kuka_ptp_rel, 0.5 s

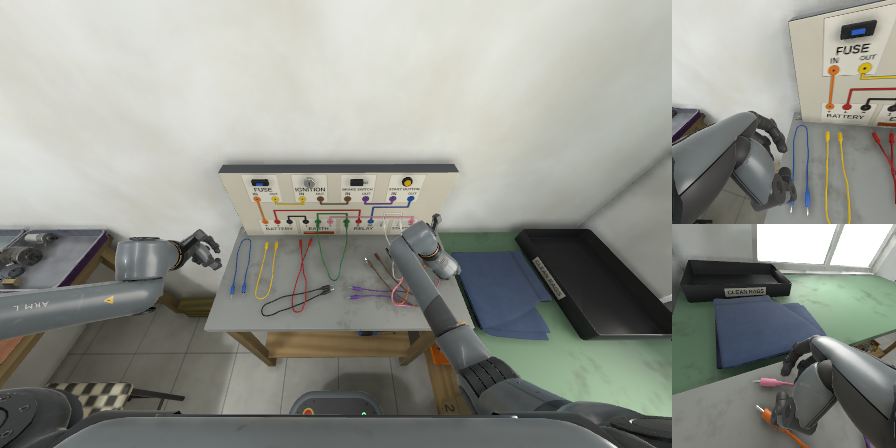R joints 12 12 -16 81 -18 -104 155, 524 -350 34, 39 -18 -90, -67 -73 -14, 11, tips 18 27 108, 26 66 109, 6 44 75, -13 40 67. L joints 45 105 -89 133 16 -35 130, 469 329 166, 12 -36 -93, -82 -57 12, 10, tips 17 -28 107, 26 -65 109, 6 -44 75, -13 -40 67. Torso joints 747. Base. Head 0 49. Camera 129 0 699, 66 0 -75, 0 -100 0

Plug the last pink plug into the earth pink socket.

R: PTP_REL {A1 0.46, A2 0.01, A3 0.63, A4 -4.91, A5 0.52, A6 3.21, A7 1.46}
R: GRIP(4.8)
R: SET_thumb({thumb_x 0.1, thumb_y 4.5, thumb_z -1.0})
R: SET_index({index_x -0.1, index_y -3.8, index_z -1.0})
R: SET_middle({middle_x 0.0, middle_y 0.0, middle_z -1.0})
L: GRIP(9.9)
